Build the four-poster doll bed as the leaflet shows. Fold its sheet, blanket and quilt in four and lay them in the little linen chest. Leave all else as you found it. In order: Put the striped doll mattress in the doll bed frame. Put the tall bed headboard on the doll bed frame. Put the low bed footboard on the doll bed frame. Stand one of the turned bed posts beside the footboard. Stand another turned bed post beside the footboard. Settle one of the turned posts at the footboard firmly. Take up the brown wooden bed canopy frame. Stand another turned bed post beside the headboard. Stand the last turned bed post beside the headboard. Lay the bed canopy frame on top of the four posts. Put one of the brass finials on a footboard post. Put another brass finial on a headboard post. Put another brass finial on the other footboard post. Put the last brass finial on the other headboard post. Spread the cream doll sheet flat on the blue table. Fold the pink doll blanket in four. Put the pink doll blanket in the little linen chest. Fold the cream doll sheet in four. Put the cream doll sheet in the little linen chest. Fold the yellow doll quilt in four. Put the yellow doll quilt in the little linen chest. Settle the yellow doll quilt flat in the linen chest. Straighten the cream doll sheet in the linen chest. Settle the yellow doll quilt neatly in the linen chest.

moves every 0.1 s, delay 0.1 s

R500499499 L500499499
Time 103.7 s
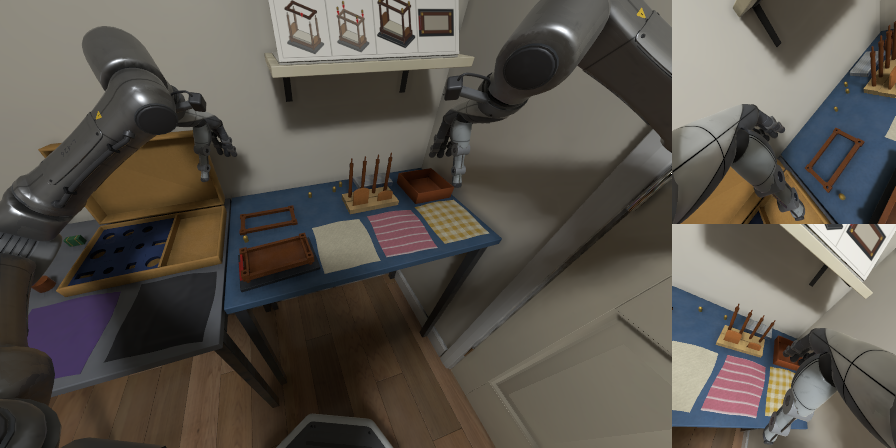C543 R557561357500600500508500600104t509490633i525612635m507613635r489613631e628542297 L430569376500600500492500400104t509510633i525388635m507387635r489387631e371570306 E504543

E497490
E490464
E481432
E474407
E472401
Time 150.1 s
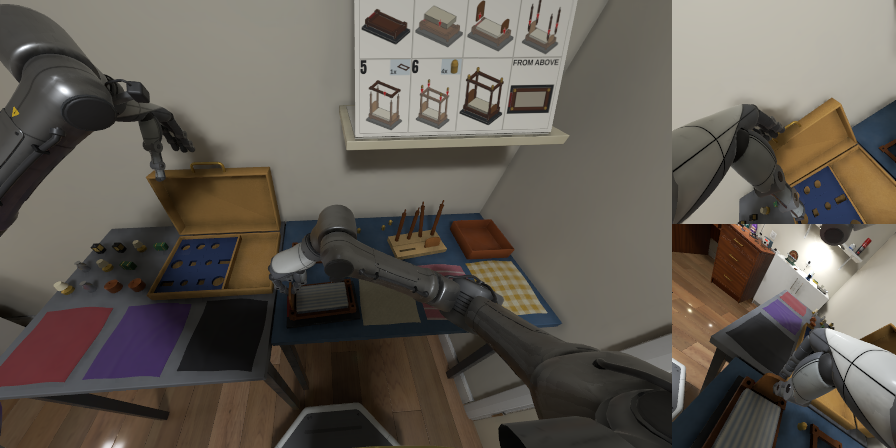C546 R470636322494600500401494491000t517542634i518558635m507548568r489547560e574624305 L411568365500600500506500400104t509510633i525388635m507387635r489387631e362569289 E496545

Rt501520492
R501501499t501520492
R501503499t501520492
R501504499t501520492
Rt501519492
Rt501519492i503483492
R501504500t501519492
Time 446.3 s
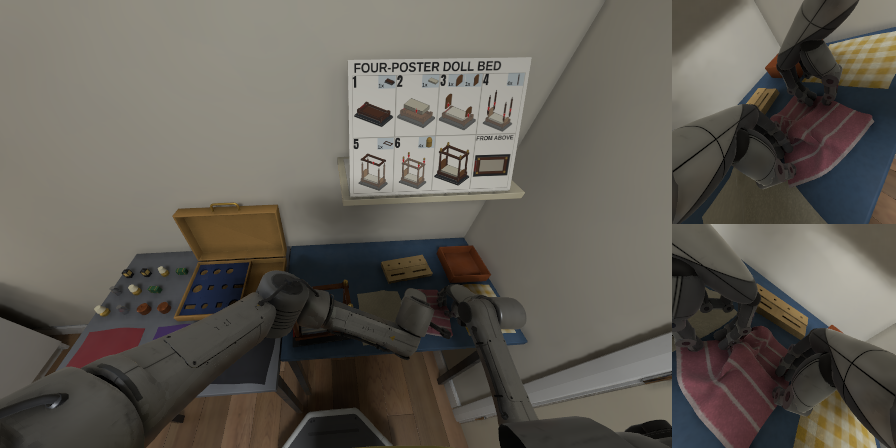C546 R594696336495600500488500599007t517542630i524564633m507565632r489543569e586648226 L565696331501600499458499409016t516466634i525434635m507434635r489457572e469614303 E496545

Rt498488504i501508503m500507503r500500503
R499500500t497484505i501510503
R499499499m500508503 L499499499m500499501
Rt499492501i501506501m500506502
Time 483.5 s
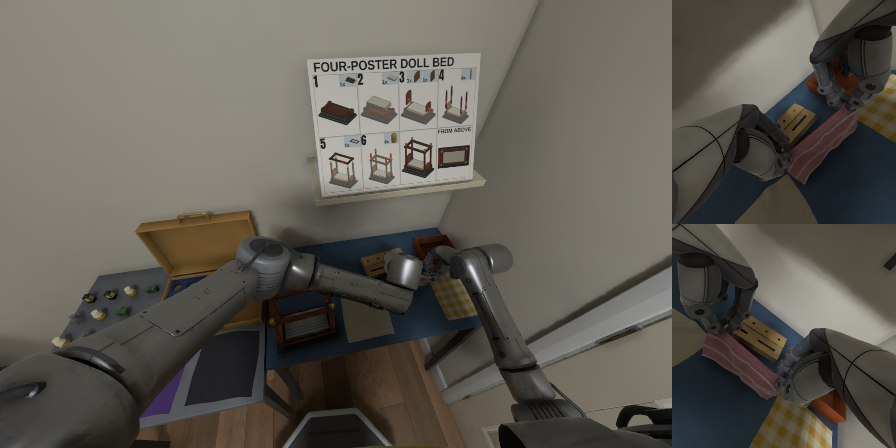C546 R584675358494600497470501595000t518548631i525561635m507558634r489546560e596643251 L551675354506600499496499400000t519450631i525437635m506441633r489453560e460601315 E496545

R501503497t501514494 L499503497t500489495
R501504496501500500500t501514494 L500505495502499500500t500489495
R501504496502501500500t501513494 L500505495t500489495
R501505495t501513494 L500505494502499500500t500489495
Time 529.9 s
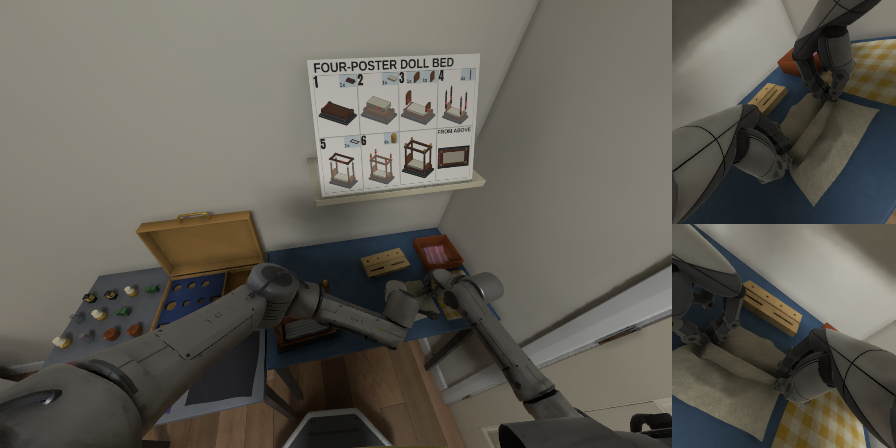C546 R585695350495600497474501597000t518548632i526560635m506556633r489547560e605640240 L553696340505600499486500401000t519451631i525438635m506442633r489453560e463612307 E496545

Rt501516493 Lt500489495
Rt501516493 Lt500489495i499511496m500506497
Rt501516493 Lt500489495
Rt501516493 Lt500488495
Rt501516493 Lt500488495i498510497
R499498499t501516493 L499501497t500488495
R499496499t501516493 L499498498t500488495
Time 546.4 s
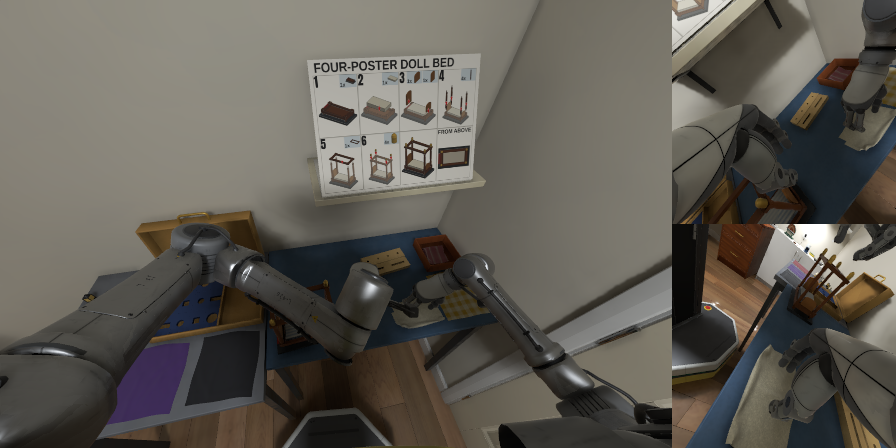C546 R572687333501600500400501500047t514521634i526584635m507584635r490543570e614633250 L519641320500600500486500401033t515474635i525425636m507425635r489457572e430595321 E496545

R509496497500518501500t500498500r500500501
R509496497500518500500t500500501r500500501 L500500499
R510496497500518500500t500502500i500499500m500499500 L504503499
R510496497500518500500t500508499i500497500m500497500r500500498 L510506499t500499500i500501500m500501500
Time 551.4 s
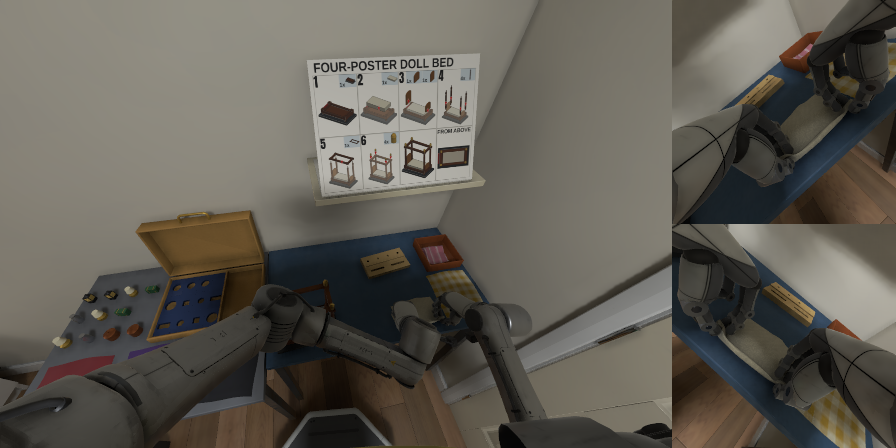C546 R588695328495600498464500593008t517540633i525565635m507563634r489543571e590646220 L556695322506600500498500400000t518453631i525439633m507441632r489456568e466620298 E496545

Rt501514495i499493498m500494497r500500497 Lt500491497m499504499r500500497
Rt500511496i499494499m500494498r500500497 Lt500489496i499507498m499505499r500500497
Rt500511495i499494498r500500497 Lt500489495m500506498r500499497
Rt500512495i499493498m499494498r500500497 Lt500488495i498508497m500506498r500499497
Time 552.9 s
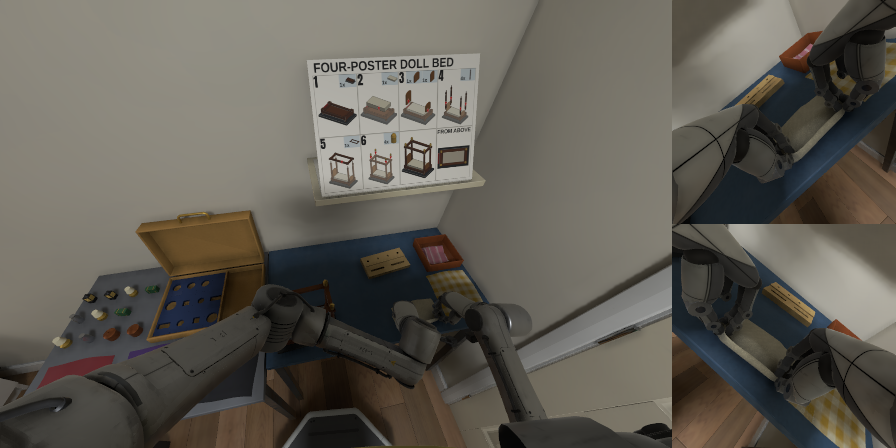C546 R588695328495600498464500593000t518549631i526561634m506558633r489546560e590646220 L556695322506600500498500400000t518453632i525440635m506443633r489453560e466620298 E496545

R499493500t501513494 L499494500t501485494i498510496
R500491500t501513494 L499491500t501485494
R499490501t501513494 L499490500t501485493
R499489501t501513494 L499489501t501485493i498511496
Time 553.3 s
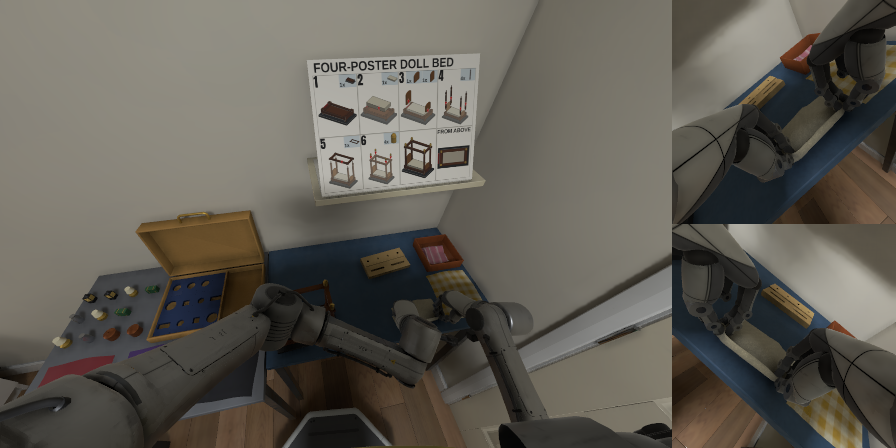C546 R588693328495600498464500593000t518548631i526561634m506558633r489546560e590645220 L556692322506600500498500400000t518453632i525440635m506443634r489453560e465620299 E496545

R499488501t501513494 L499489501t501485493
R500488500501501501500t501513494 L498489501t501485493
R499489500t501513494 L498489500t501484493
R499490500t501513494e499501503 L499490500t501484493
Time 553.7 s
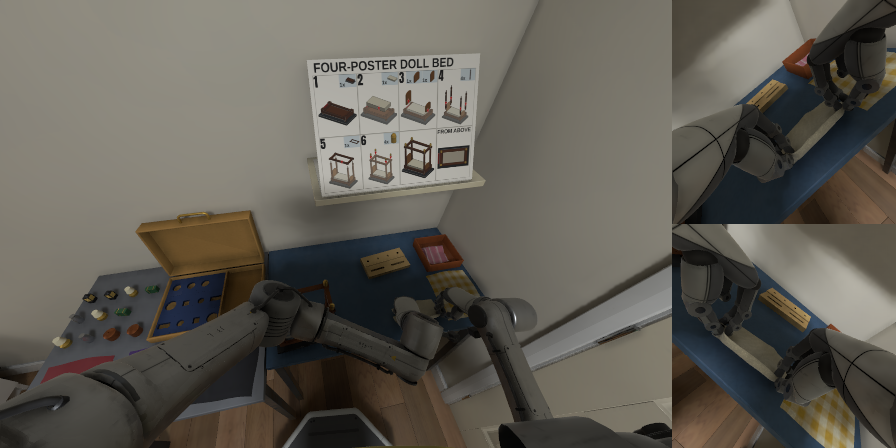C546 R588688328494600499465499594000t518548631i526561634m506558633r489546560e591645221 L555688323507600500498500400000t518453632i525440635m506443634r489453560e464619301 E496545

R499491500t501513494 L499492500t501484493
Rt501513494 Lt501484493
Rt501513494 Lt501484493
R499499499t501513494 L499499499t501484493
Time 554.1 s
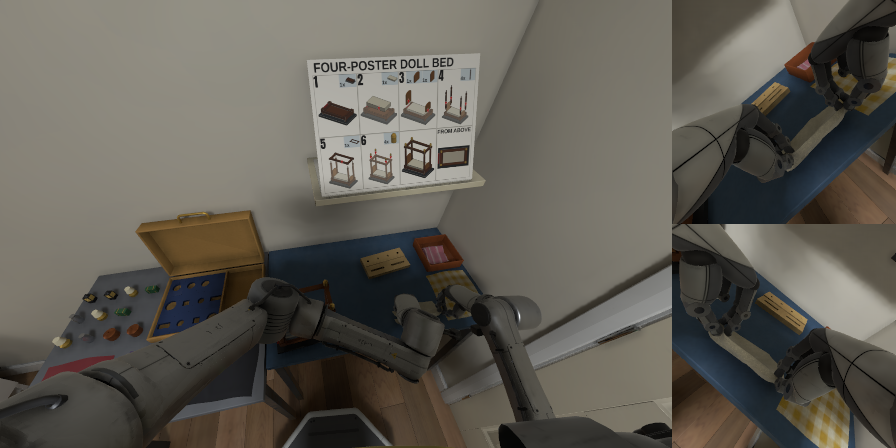C546 R588686329494600499465499594000t518548631i526561634m506558633r489546560e591645221 L555686323506600500498500400000t518453632i525440635m506443634r489453560e464618301 E496545

Rt501513494 Lt501484493
Rt501513494 Lt501484493
R499497499t501513494 L499496499t501484493e502496503
R499494499t501513494 L499494499t501484493
R499491500t501513494 L499491500t501484493
R499489500499500500500t501513494 L499490500t501484493
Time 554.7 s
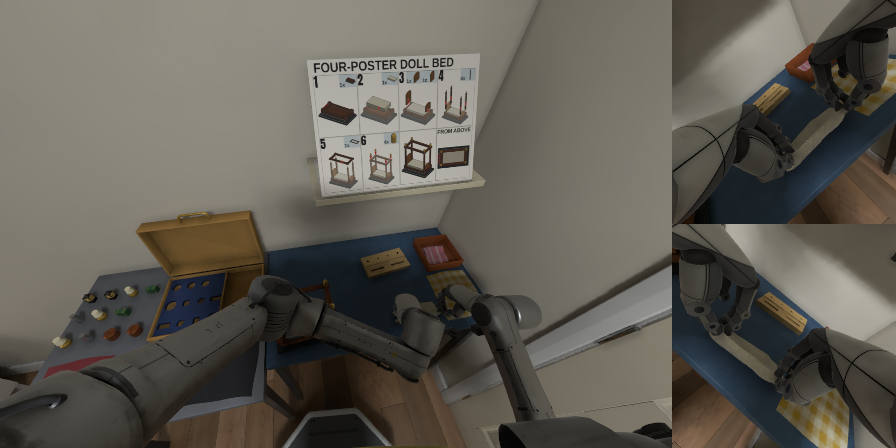C546 R588685329494600499465499594000t518548631i526561634m506558633r489546560e591645221 L555685323506600500498500400000t518453632i525440635m506443634r489453560e464617303 E496545

R500488500t501513494 L499489499t501484493
R500488499t501513494 L499488499t501484493
R499488499t501513494 L499488499501500500500t501484493
R499487500t501513494 L499487499t501484493
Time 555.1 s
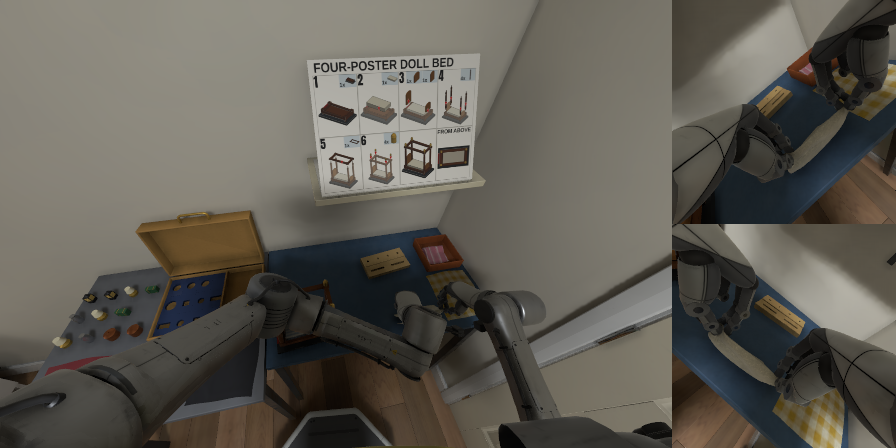C546 R588680329494600498465500594000t518548631i526561634m506558633r489546560e593645222 L555680323507600500498500400000t518453632i525440635m506443634r489453560e463616304 E496545

R499487500t501513494 L499488499t501484493
R499488500t501513494 L499488499500499500500t501484493
R499489500t501513494 L499489500t501484493e501495504
R499489499t501513494 L499489500t501484493e500494505
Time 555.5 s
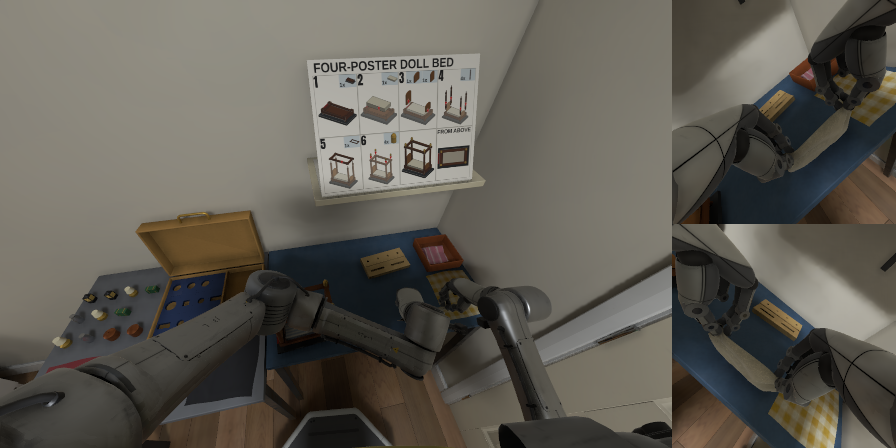C546 R588676329494600498465500594000t518548631i526561634m506558633r489546560e595644223 L555676323506600500499500400000t518453632i525440635m506443634r489453560e463615305 E496545

R499490499t501513494 L499491499t501484493
R499492500t501513494 L499492499t501484493
Rt501513494 Lt501484493
R499498499t501513494 L499498499500500499500t501484493
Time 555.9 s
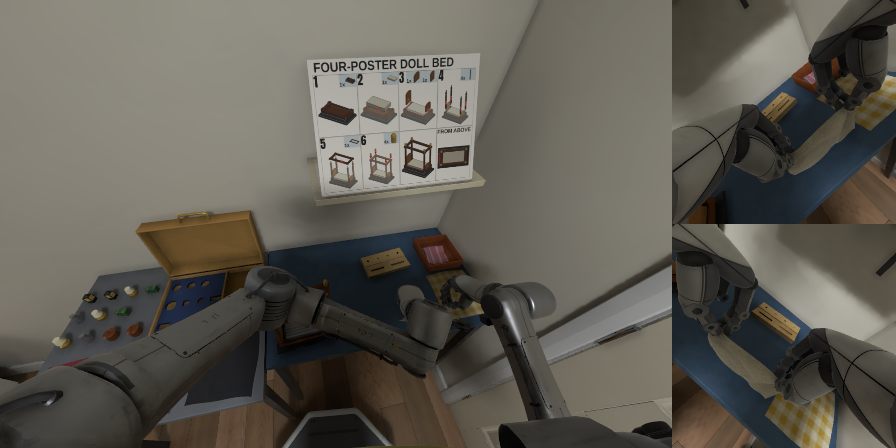C546 R588672329494600498465500594000t518548631i526561634m506558633r489546560e596644224 L555672324506600501499501400000t518453632i525440635m506443634r489453560e463613306 E496545

Rt501513494 Lt501484493
Rt501513494 L499499499t501484493
Rt501513494 Lt501484493
Rt501513494 Lt501484493
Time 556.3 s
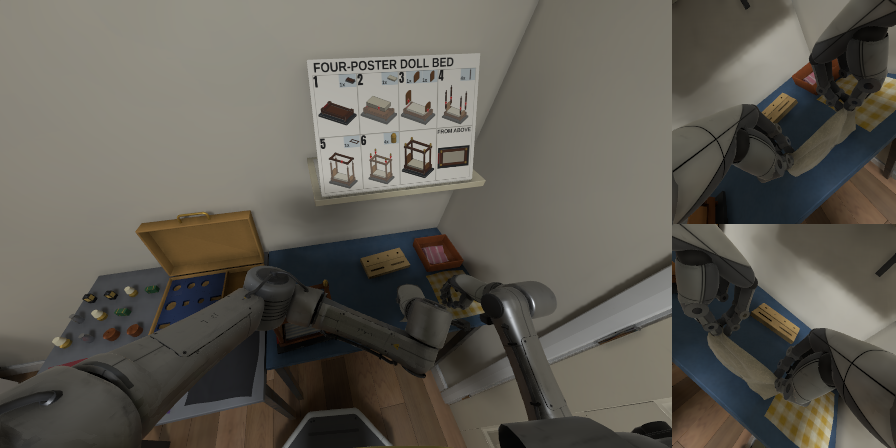C546 R588672329494600498465500594000t518548631i526561634m506558633r489546560e596644224 L555672323507600500499500400000t518453632i525440635m506443634r489453560e463613306 E496545

Rt501513494 Lt501484493
Rt501513494 Lt501484493
Rt501513494 Lt501484493
Rt501513494 Lt501484493
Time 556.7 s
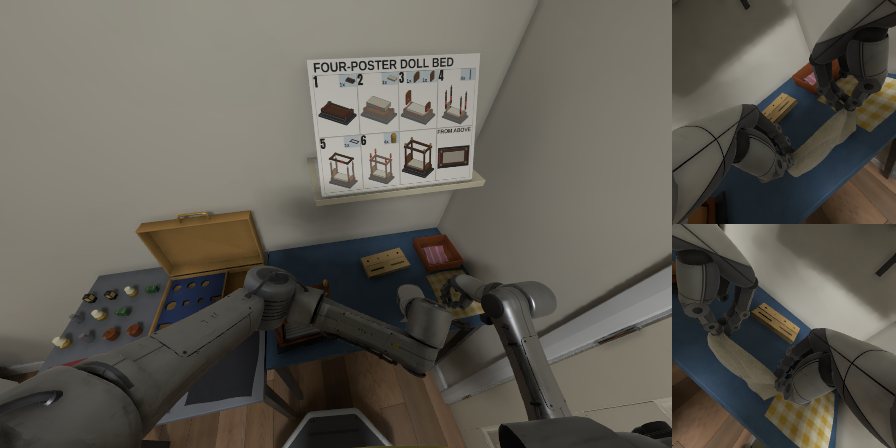C546 R588672329494600498465500594000t518548631i526561634m506558633r489546560e596644224 L555672324507600500499500400000t518453632i525440635m506443634r489453560e463613306 E496545

Rt501513494 Lt501484493
R500500499t501513494 L499500499t501484493
R500502500499501500500t501513494 L499502500500499500500t501484493
R500503500t501513494 L500504501t501484493
R499504501t501513494 L500504501499499500500t501484493
R500504501500501500500t501513494 L499504502499499500500t501484493
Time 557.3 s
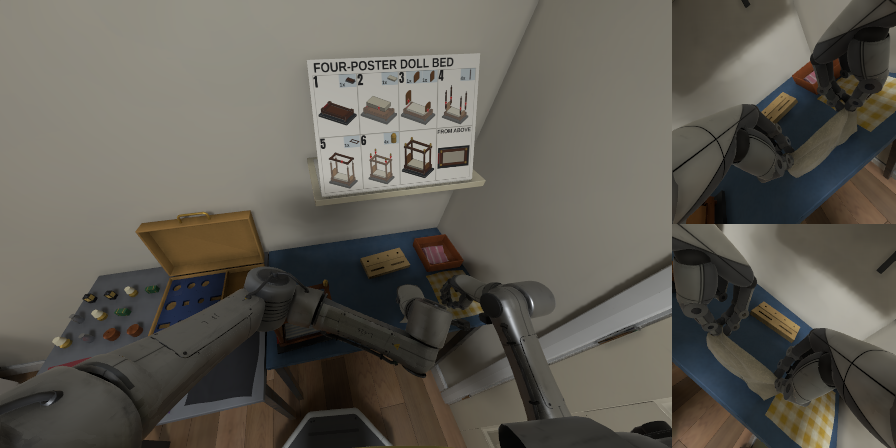C546 R588674330494600497466501594000t518548631i526561634m506558633r489546560e595644225 L555674324507600500500500400000t518453632i525440635m506443634r489453560e463614305 E496545

R500504502499501500500t501513494 L499504502499499500500t501484493
R500504503499501500500t501513494 L500505503499499500500t501484493
R500504503499501499500t501513494 L500505504t501484493
R499504504t501513494 L499504504499499499500t501484493
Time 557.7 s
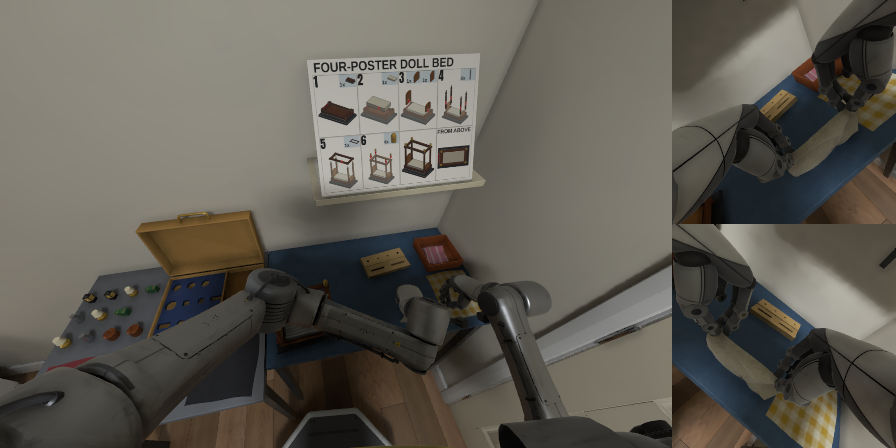C546 R589676331493600495467502594000t518548631i526561634m506558633r489546560e595644226 L556676325507600498501498400000t518453632i525440635m506443634r489453560e464614305 E496545

R498504505499501500500t501513494 L498503505t501484493
R497503507499500500500t501513494 L498503506498500499500t501484493e500495504
R497503507498500499500t501513494 L497503508t501484493e500491507
R498503508t501513494 L497503508498500500500t501484493e500490508
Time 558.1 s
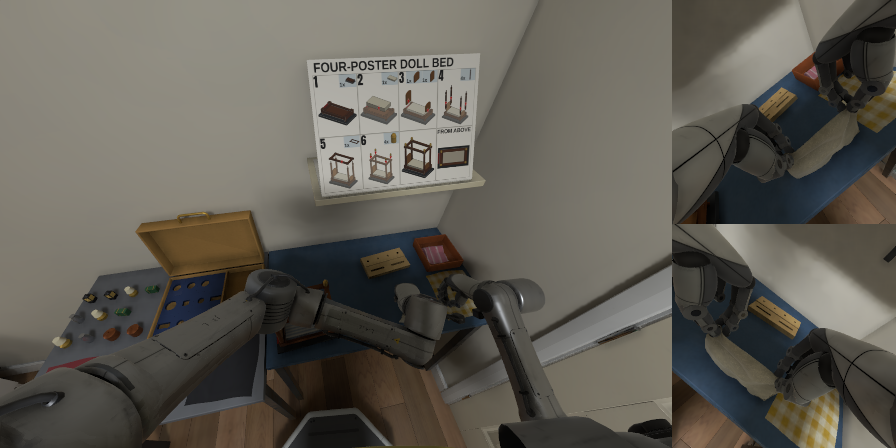C546 R588678334494600494467504594000t518548631i526561634m506558633r489546560e595645230 L555678328508600496501496400000t518453632i525440635m506443634r489453560e463613306 E496545

R498503508498500500500t501513494 L497503508t501484493e500491507
R497502508t501513494 L497502508498500500500t501484493e500492506
R497502508498500499500t501513494 L497502509498500499500t501484493e499495504
R497502509t501513494 L497502509t501484493e499497503
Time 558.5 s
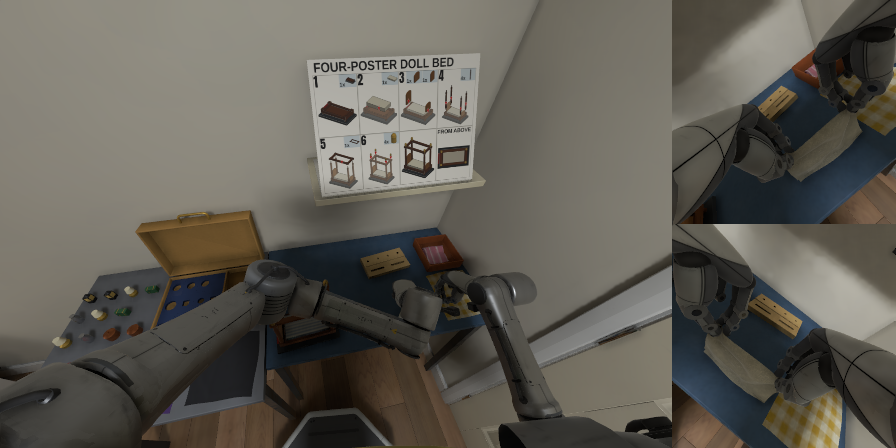C546 R587680337494599491467506594000t518548631i526561634m506558633r489546560e594645234 L554679331508600494502493400000t518453632i525440635m506443634r489453560e463610308 E496545

R497502509498500499500t501513494 L497502509499500499500t501484493
R497501509t501513494 L497502509498500500500t501484493
R498501509498500500500t501513494 L498502508498500500500t501484493
R498503508t501513494 L498502508498500499500t501484493
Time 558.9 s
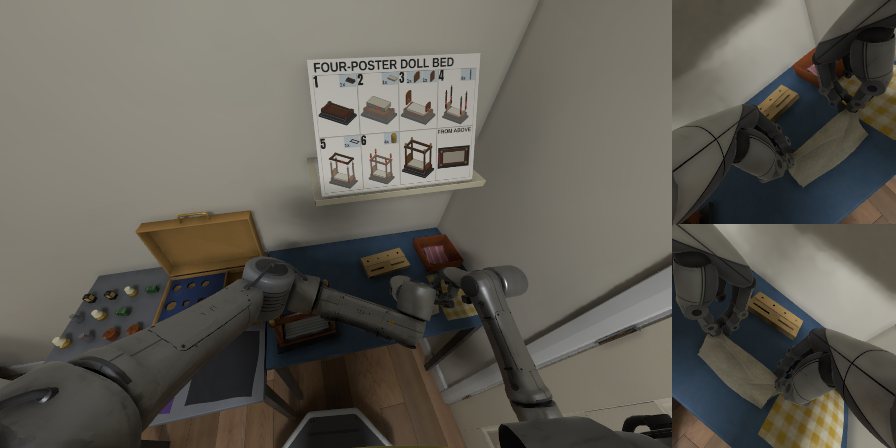C546 R587681341495599488468509594000t518548631i526561634m506558633r489546560e595645239 L554681335508599491502491400000t518453632i525440635m506443634r489453560e462609309 E496545

R497503508498500499500t501513494 L498503508498500499500t501484493
R497505506498500499500t501513494 L497504507498500499500t501484493
R498505507498500499500t501513494 L497505506t501484493
R498506506t501513494e495501512 L497506506498500500500t501484493e502497501
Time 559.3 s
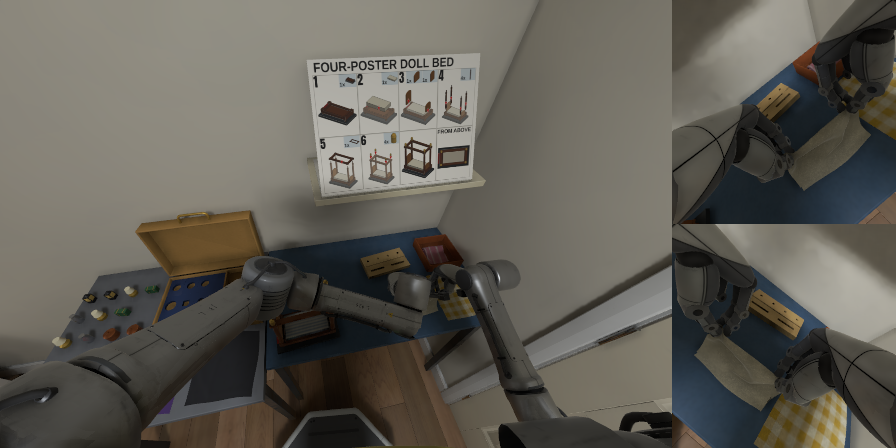C546 R586683344495599485468513594000t518548631i526561634m506558633r489546560e594645244 L553683339509599488501488401000t518453632i525440635m506443634r489453560e462610309 E496545

R498506506498500500500t501513494 L498506506498500500500t501484493e504494503
R498506505t501513494 L498506505498500499500t501484493e504493504
R498506505499500499500t501513494 L498506505t501484493e503493504
R498506504499500499500t501513494 L498506504499500500500t501484493e504495502
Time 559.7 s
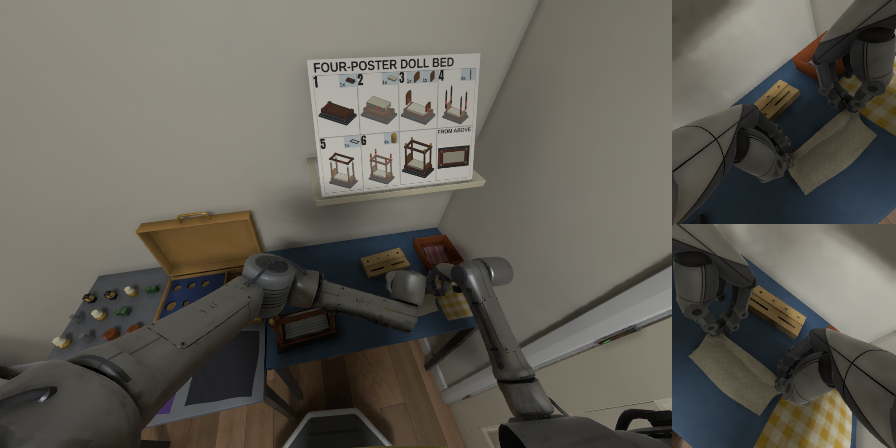C546 R586686347495598483468515593000t518548631i526561634m506558633r489546560e593645247 L553686341510598485501485401000t518453632i525440635m506443634r489453560e463607310 E496545

R498506504t501513494 L498506504499500500500t501484493
R499506503499500500500t501513494 L498507503t501484493
R498506503t501513494 L498507503t501484493
R498506502t501513494 L499506502t501484493
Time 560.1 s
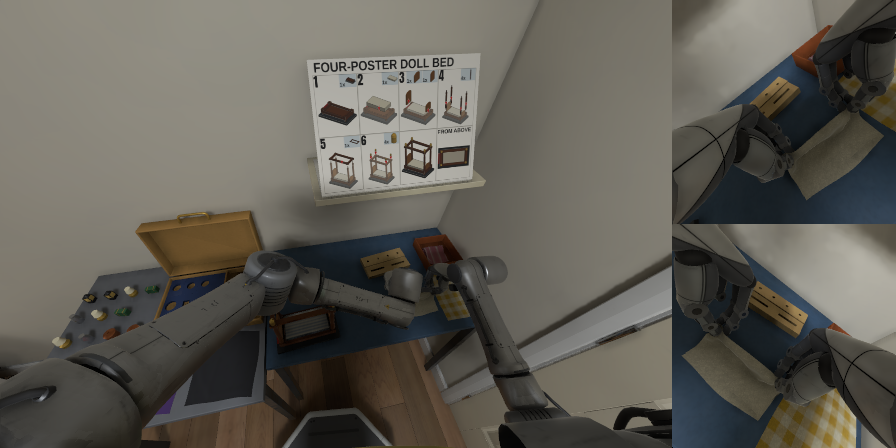C546 R585689348496598481468517593000t518548631i526561634m506558633r489546560e592645249 L552689343510598484501484401000t518453632i525440635m506443634r489453560e464607310 E496545

R498506502t501513494 L499506502499500499500t501484493
R499506501t501513494 L499505501t501484493
R499505501t501513494 L498505501500500500500t501484493
R499505501t501513494 L498505501t501484493
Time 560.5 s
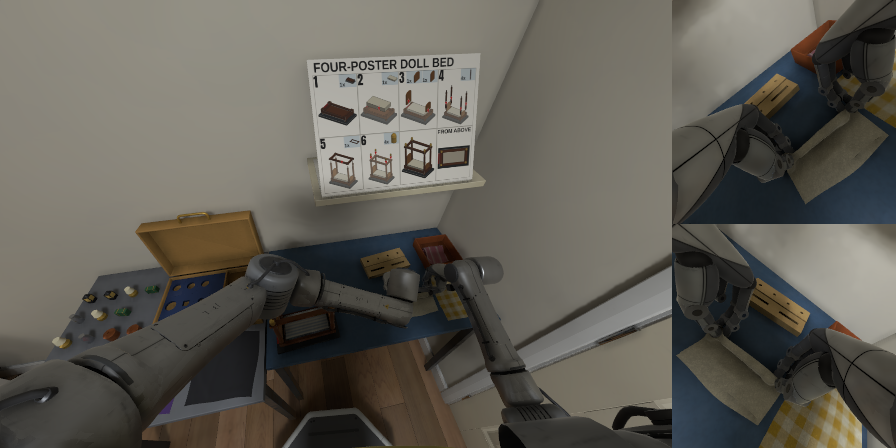C546 R585692350496598481468517593000t518548631i526561634m506558633r489546560e592645250 L552692344510598483501483402000t518453632i525440635m506443634r489453560e464609309 E496545

R499504501t501513494 L499505500t501484493
R499503500t501513494 L499503500t501484493
Rt501513494 Lt501484493
Rt501513494 Lt501484493
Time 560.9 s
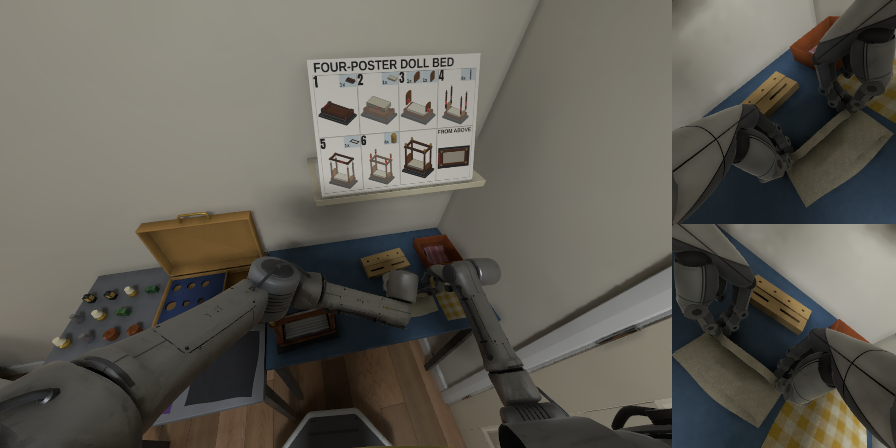C546 R585694350496598481468517593000t518548631i526561634m506558633r489546560e591645250 L552694345510598483501483401000t518453632i525440635m506443634r489453560e465609308 E496545

Rt501513494 Lt501484493
Rt501513494 Lt501484493
R499499500499500500500t500511496i498493498m500495498r500500501 L499499500t501487495i499509497m500506497r500501501
R499499501t499502500i499496500m500499500r500498505 L499499501t500495499i499505498m500502499r500502505
R499498502t498490503i500503501m500507502r500497508 L499499502t498507502i500497500m500494501r500503508
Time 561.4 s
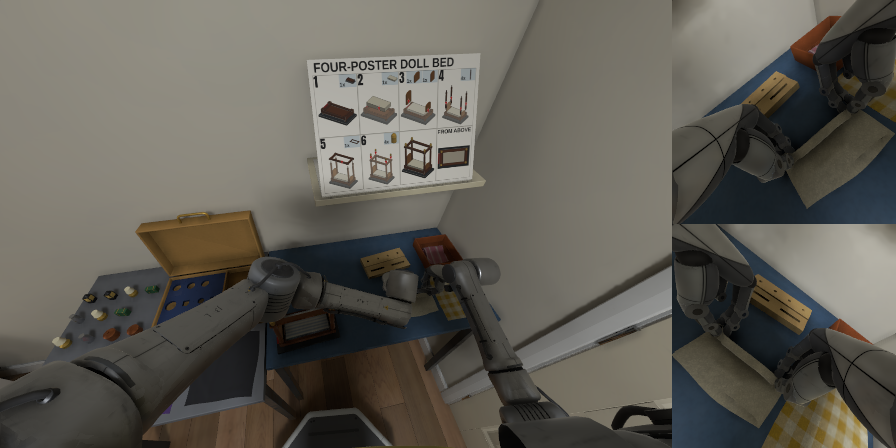C546 R585694351496598480468518593000t518548632i525561635m506558634r489545562e591645251 L552694345510598483501483401000t518453632i526440635m507443634r489454562e465609308 E496545

R498498503t498486503i500506501m500509502r500499506 L499499502t498511502i500495500m500492501r500500507
R498499503t498489502i500504500m501506501r500499506 L498499502t498511502r500501506
R498499503t499492500i500505500m500505500r500500504 L498498503t499509501i500495501m500494501
Rt499493500i500506500m500507500 Lt499508500i500493500m500493500
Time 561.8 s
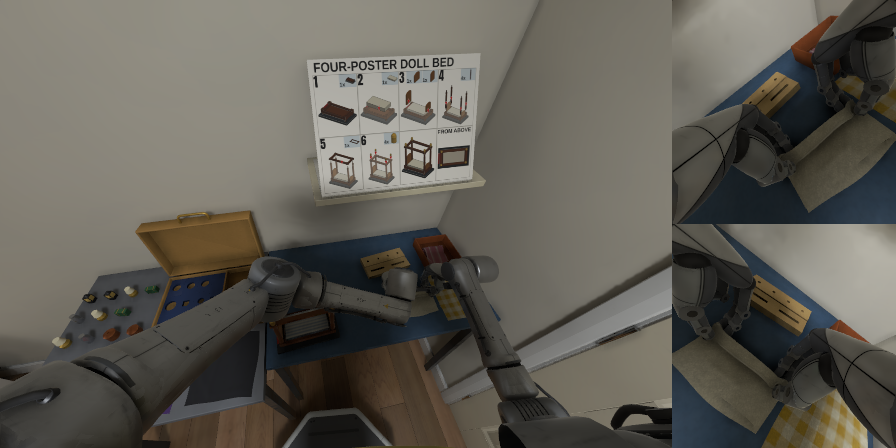C546 R585694352496598480468518593015t516535634i525566635m507566635r489543571e591645253 L552694346510598483501483401014t516465634i526435635m507434635r489456571e465609308 E496545

R499499500t499492500i500509500m500509500 Lt499509500i500491500m500491500
Rt499494500 Li500493500
L499499499
hold
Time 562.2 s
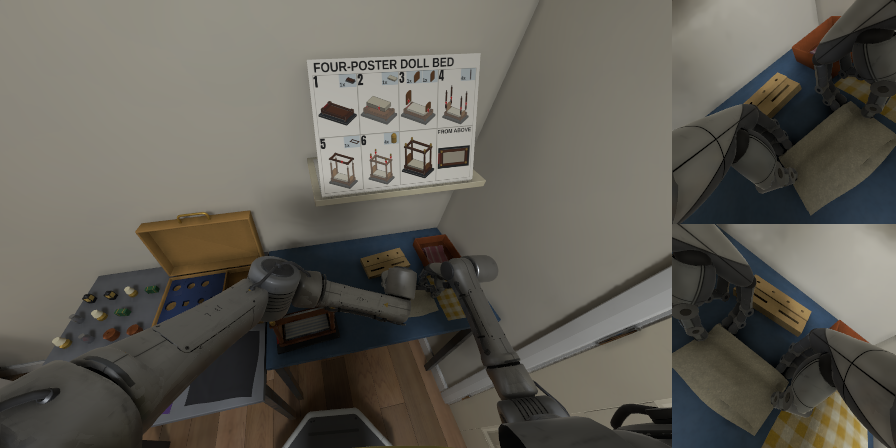C546 R585694352496598480468518593031t515527634i525575635m507575635r489544571e591645253 L552693347510598483501483401031t515473634i525426636m507426635r489457571e465609308 E496545

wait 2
R499497499501500499500 L499498499
R499492500502498498500t500499500i500501500 L499492500501501501500
R498486500503496498500t500498500m500501500 L499485500503502502500e501490507
R496483499504492498500t500497500i500502500m500502500 L498477499504503503500
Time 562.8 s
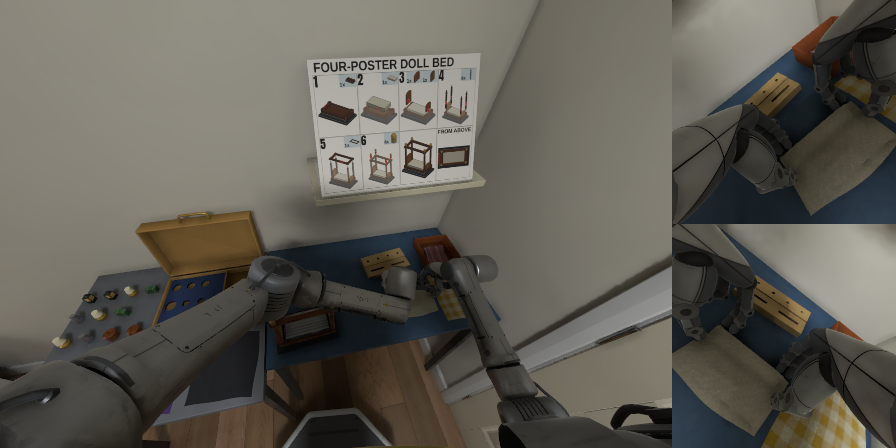C546 R585692353498598482466517593033t515526634i525576635m507575635r489544571e592645253 L552692347509598484500484401031t515473634i525426636m507426635r489457571e465607309 E496545

R495484498505488498500t500498500 L495471496504504504500
R494488497504485499500t499497500i500503500m500503500 L491466491504504503500
R494491496503483500500t500498500i500502500m500502500 L488464485504504503500e483484515
R493493495503482501500t499496500i500504500m500504500 L486463483504504502500e482483515
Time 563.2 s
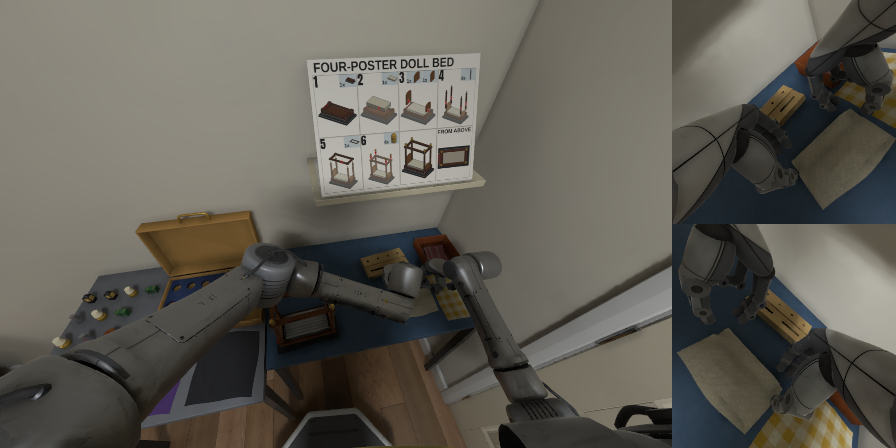C546 R583687352503599487451512586039t514523634i525578635m507578635r489544571e597643252 L549680345504599490496490401031t515473634i525426636m507426635r489457571e459601315 E496545

R493494495503482501500t500499500i500501500m500501500 L485463482503504502500e483483513
R494495494503482501500t499496500i500504500m500504500 L483464481503504502500e482483512
R493495495503482501500t500499500i500501500m500501500 L481466480503504503500
R493496494503482501500t499496500i500504500m500504500 L478468480502503502500
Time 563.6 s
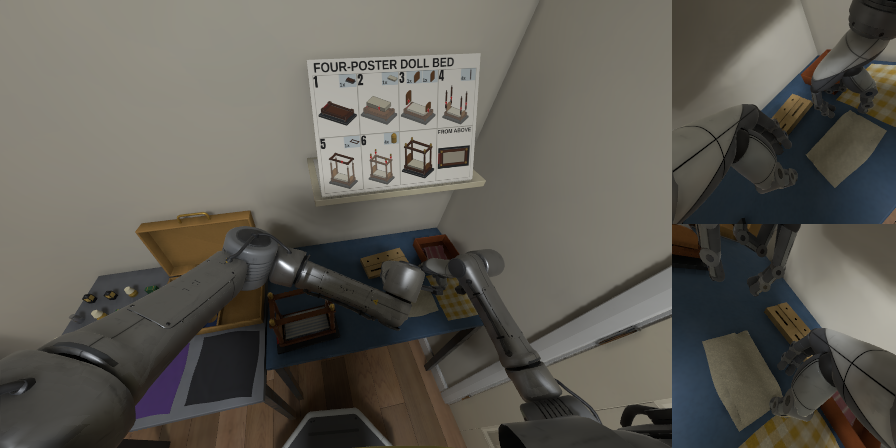C546 R581685351504600493430508571046t514520634i525582635m507582635r489544571e602640252 L543666338501600496490496401031t515473634i525426636m507426635r489457571e451595320 E496545

R492497495503482501500t500499500i500501500m500501500 L476469479501502501500
R492498494502482501500t499496500i500503500m500503500 L473472478
R492498494501482501500t500499500i500501500m500501500 L472474478501501500500e477488506
R492499494500482501500t500497500i500503500m500503500 L471476479
